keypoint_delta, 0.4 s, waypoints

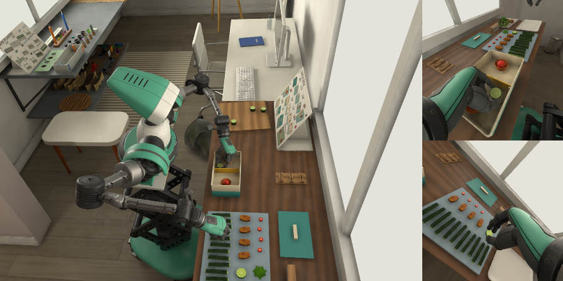R -57 1158 698, 0 100 0, 100 0 9, 11, tips 15 33 125, 24 60 125, 6 60 125, -10 40 66, -21 39 60. L -38 1280 1167, -39 85 -35, -68 0 74, 17, tips 15 -24 125, 15 -68 126, 7 -43 68, -10 -41 61, -21 -40 55. Base. Camera 2214, -5 69 72, 100 7 0

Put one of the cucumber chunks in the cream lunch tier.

R500500500496500500505500500t500500500r500500500l500500499 L500500500497500503503500497t499503499i500497499m500500501r500500500l501500500 B500500500
